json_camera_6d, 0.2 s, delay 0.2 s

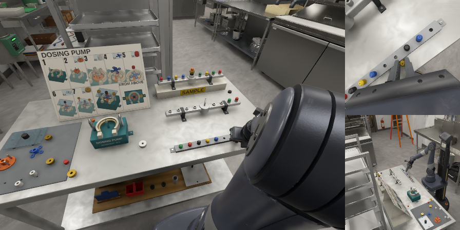R 278 104 646, 7 30 95, 99 11 -10, 16. Base. Camera 543, 0 -73 -69
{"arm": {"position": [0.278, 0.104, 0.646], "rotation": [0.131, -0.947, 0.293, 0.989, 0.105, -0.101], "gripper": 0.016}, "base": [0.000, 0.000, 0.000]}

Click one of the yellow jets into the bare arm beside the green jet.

{"arm": {"position": [0.278, 0.093, 0.641], "rotation": [0.132, -0.947, 0.292, 0.989, 0.106, -0.102], "gripper": 0.000}, "base": [0.000, 0.000, 0.000]}
